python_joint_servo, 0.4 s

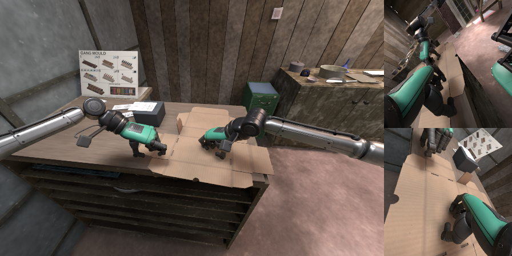R joints 85 42 -88 104 72 -49 11, 506 -26 8, 1 1 -100, 60 80 1, 17, tips 14 24 104, 17 69 105, 6 43 74, -10 40 65, -21 39 59. L joints 64 67 -60 106 115 -65 -58, 445 180 42, 1 -14 -99, -7 99 -14, 28, tips 16 -17 107, 16 -77 108, 6 -43 74, -10 -40 66, -21 -39 60. Torso joints 239. Base. Head 6 32. Camera 143 8 422, 77 8 -63, 10 -100 -1
right.servo_j([1.482, 0.735, -1.530, 1.816, 1.264, -0.862, 0.200])
right.gripper.move(0.017)
right.move_thumb(0.014, 0.024, 0.104)
right.move_index(0.017, 0.069, 0.105)
right.move_middle(0.006, 0.043, 0.074)
right.move_ring(-0.010, 0.040, 0.065)
right.move_little(-0.021, 0.039, 0.059)
left.servo_j([1.120, 1.170, -1.051, 1.858, 1.999, -1.130, -1.012])
left.gripper.move(0.028)
left.move_thumb(0.016, -0.017, 0.107)
left.move_index(0.016, -0.077, 0.108)
left.move_middle(0.006, -0.043, 0.074)
left.move_ring(-0.010, -0.040, 0.066)
left.move_little(-0.021, -0.039, 0.060)
torso.move(0.239)
base.move(0.000, 0.000, 0.000)
head.move(0.099, 0.551)

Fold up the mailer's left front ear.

right.servo_j([1.459, 0.729, -1.544, 1.798, 1.252, -0.839, 0.192])
right.gripper.move(0.021)
right.move_thumb(0.017, 0.022, 0.106)
right.move_index(0.016, 0.071, 0.108)
left.servo_j([1.124, 1.154, -1.051, 1.830, 2.001, -1.143, -1.022])
left.move_middle(0.006, -0.044, 0.074)
left.move_ring(-0.010, -0.040, 0.067)
torso.move(0.238)
head.move(0.097, 0.552)
